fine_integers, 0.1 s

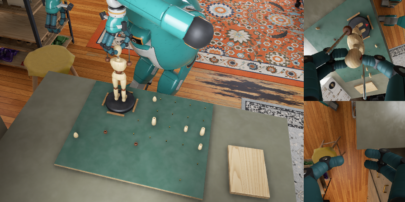R 423 -198 256, 1 0 -100, 86 51 1, 35, tips 0 -27 129, 12 26 131, -12 25 131. L 385 131 305, 9 6 -99, -100 2 -9, 22, tips 0 20 129, 12 -19 130, -12 -19 130. Base. Camera 940 777 990, -51 -42 -75, -68 73 5
42278,-19801,25566,15487,27257,118,3548,0,-2700,12930,1151,2596,13102,-1152,2520,13068,38503,13144,30481,-21303,21585,-268,2181,0,2016,12887,1151,-1891,13026,-1151,-1860,13000,0,0,0

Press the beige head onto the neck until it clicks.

42280,-19807,25565,15489,27259,113,3528,0,-2693,12932,1151,2537,13084,-1152,2529,13059,38489,13147,30032,-21305,21587,-272,695,0,1192,12552,1152,-1017,12629,-1151,-1126,12666,1,-1,0
